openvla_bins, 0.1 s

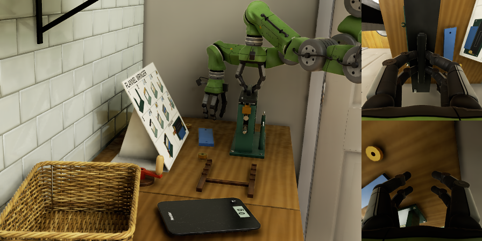R 134 -24 1991, -5 96 26, 53 -20 82, 42, tips 18 -29 146, 18 28 147, -18 29 146, -18 -29 146. L 242 -115 1729, -6 97 25, -98 -10 17, 9, tips 19 12 146, 18 -13 146, -18 -13 146, -18 12 146. Base. Camera 1442, 5 -96 -26

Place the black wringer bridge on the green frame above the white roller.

128 128 128 128 128 128 84 128 128 128 128 128 128 128 128 128 128 128 128 127 129 128 128 128 128 0 128 128 128 128 128 128 128 128 128 128 128 128 128 128 128
